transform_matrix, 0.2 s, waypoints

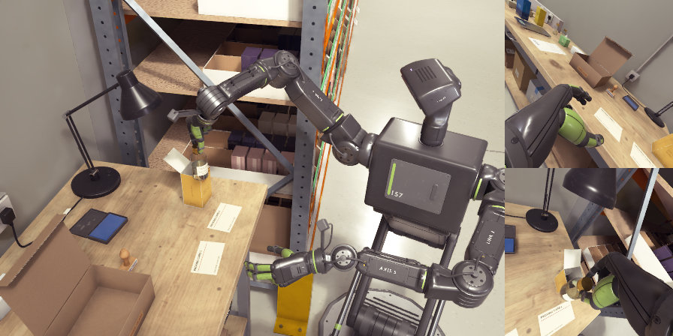R 315 -604 256, 1 0 -100, -55 -83 -1, 13, tips 15 27 124, 16 65 125, 6 45 63, -10 42 56, -22 41 51. L 481 -294 99, -20 -91 -36, -98 21 -1, 73, tips 15 -3 125, 24 -90 126, 7 -91 125, -10 -40 66, -21 -39 59. Camera 1252 143 1045, -69 -41 -59, -51 86 -1
right matrix: 0.834 -0.551 0.008 0.315 -0.551 -0.834 0.005 -0.604 0.004 -0.008 -1.000 0.256; gripper: 0.013; thumb: 0.015 0.027 0.124; index: 0.016 0.065 0.125; middle: 0.006 0.045 0.063; ring: -0.010 0.042 0.056; little: -0.022 0.041 0.051
left matrix: -0.082 -0.977 -0.197 0.481 -0.348 0.213 -0.913 -0.294 0.934 -0.006 -0.357 0.099; gripper: 0.073; thumb: 0.015 -0.003 0.125; index: 0.024 -0.090 0.126; middle: 0.007 -0.091 0.125; ring: -0.010 -0.040 0.066; little: -0.021 -0.039 0.059

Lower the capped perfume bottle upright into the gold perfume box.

right matrix: 0.820 -0.572 0.003 0.297 -0.572 -0.820 -0.001 -0.629 0.003 0.000 -1.000 0.256; gripper: 0.000; thumb: 0.017 0.046 0.119; index: 0.018 0.047 0.120; ring: -0.011 0.042 0.056; little: -0.021 0.041 0.051
left matrix: -0.081 -0.977 -0.197 0.482 -0.347 0.213 -0.913 -0.294 0.934 -0.006 -0.357 0.099; index: 0.024 -0.091 0.126; little: -0.021 -0.040 0.059
